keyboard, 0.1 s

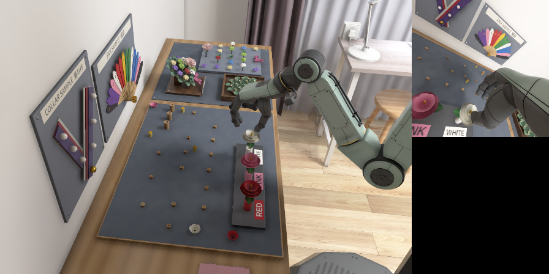R 153 662 887, -5 100 2, -90 -5 44, 42, tips 19 26 148, 31 87 150, 8 87 150, -13 48 79. Base. Camera 809, 2 63 78, 100 -4 0

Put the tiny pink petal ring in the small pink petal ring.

> a17 r3 w15
